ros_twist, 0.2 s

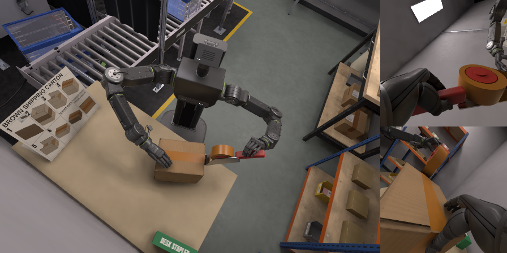R 547 -75 958, 15 37 -92, 33 86 40, 81, tips 13 -11 102, 18 90 104, 3 90 105, -11 90 102, -23 86 86. L 468 291 1104, 83 -50 -25, 5 51 -86, 16, tips 10 -20 105, 14 -49 104, 3 -50 105, -10 -50 100, -24 -51 91. Base. Camera 899 -40 1972, -50 5 -87, -21 96 18

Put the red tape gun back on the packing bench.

right_twist: {linear: {x: 0.000, y: 0.000, z: 0.000}, angular: {x: 0.00, y: 0.00, z: 0.00}}
right_gripper: {position: 0.080}
right_thumb: {thumb_x: 0.000, thumb_y: 0.000, thumb_z: 0.000}
right_index: {index_x: 0.000, index_y: 0.000, index_z: 0.000}
right_middle: {middle_x: 0.000, middle_y: 0.000, middle_z: 0.000}
right_ring: {ring_x: 0.000, ring_y: 0.000, ring_z: 0.000}
right_little: {little_x: 0.000, little_y: 0.000, little_z: 0.000}
left_twist: {linear: {x: 0.002, y: -0.005, z: 0.006}, angular: {x: 0.01, y: 0.01, z: 0.01}}
left_gripper: {position: 0.001}
left_thumb: {thumb_x: 0.007, thumb_y: -0.004, thumb_z: -0.005}
left_index: {index_x: 0.002, index_y: -0.005, index_z: 0.006}
left_middle: {middle_x: 0.000, middle_y: 0.000, middle_z: 0.000}
left_ring: {ring_x: 0.000, ring_y: 0.000, ring_z: 0.000}
left_little: {little_x: 0.000, little_y: 0.000, little_z: 0.000}
cmd_vel: {linear: {x: 0.000, y: 0.000}, angular: {z: 0.00}}
